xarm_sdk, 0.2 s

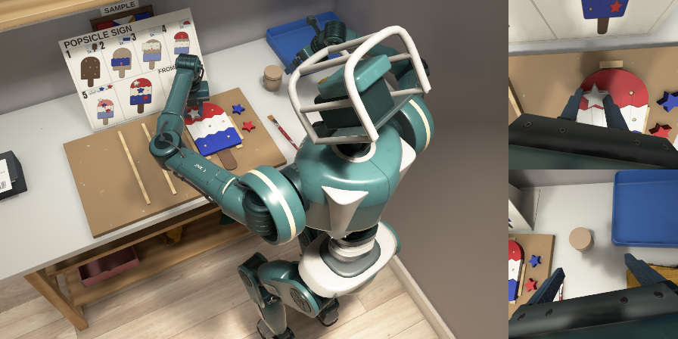R 479 -256 160, 50 5 -87, 9 -100 0, 110. L 577 110 51, 1 0 -100, -44 -90 -1, 39. Base. Camera -318 565 1158, 44 -36 -82, -59 -81 4
right.set_servo_cartesian([478.8, -256.0, 160.3, -179.7, -29.9, 5.3])
right.set_gripper_position(850)
left.set_servo_cartesian([576.7, 110.3, 51.4, -179.7, -0.3, -26.0])
left.set_gripper_position(303)
base.move(0.0, 0.0, 0.0)

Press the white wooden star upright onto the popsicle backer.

right.set_servo_cartesian([478.5, -256.2, 160.2, -179.7, -30.0, 5.3])
left.set_servo_cartesian([576.8, 110.3, 51.4, -179.9, -0.1, -26.0])
left.set_gripper_position(227)
base.move(-0.1, 0.2, 0.0)
